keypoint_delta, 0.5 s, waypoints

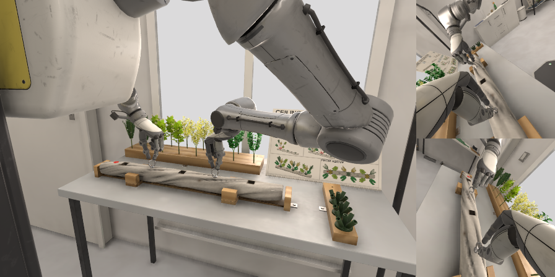R 24 328 806, 2 100 0, -59 1 81, 1, tips 16 38 134, 17 63 135, 7 47 80, -11 43 71. L -222 326 897, -3 100 0, -94 -3 35, 2, tips 16 -37 135, 17 -64 136, 7 -47 80, -11 -44 71. Base. Camera 397, 0 27 96, 100 0 0

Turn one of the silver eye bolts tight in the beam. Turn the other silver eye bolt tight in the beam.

R503499500511501513485501487t500500500i499500500m500500499r500500500 L499499497511500482502499512t500500500i500500500m500500499r500500500 B500500500
